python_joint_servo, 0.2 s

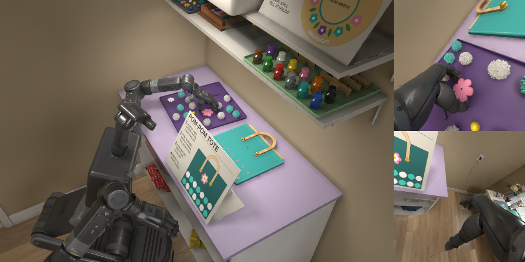R joints 57 111 17 123 118 -94 37, 319 -345 1044, 0 0 -100, 100 0 0, 96, tips 15 -12 123, 21 106 124, 4 106 125, -13 107 122, -28 104 102. L joints 115 102 -86 106 85 -65 12, 451 544 818, 0 0 -100, -99 -12 0, 62, tips 15 -9 124, 24 -85 125, 6 -86 125, -10 -41 61, -21 -40 56. Torso joints 101. Base. Camera 514 -955 2060, -6 73 -68, 100 6 -3
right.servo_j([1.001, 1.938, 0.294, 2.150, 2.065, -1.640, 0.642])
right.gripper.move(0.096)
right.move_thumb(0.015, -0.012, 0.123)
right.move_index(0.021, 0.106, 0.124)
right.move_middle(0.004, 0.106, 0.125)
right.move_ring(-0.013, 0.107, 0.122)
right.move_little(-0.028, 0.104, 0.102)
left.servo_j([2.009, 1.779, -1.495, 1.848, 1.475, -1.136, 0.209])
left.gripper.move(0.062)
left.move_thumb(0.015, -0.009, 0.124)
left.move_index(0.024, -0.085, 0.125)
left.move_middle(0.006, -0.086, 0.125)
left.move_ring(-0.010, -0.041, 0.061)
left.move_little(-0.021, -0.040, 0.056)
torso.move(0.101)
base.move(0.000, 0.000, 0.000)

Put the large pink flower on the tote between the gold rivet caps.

left.servo_j([2.029, 1.757, -1.429, 1.833, 1.492, -1.220, 0.210])
left.gripper.move(0.047)
left.move_thumb(0.016, -0.013, 0.124)
left.move_index(0.024, -0.083, 0.125)
left.move_middle(0.006, -0.084, 0.125)
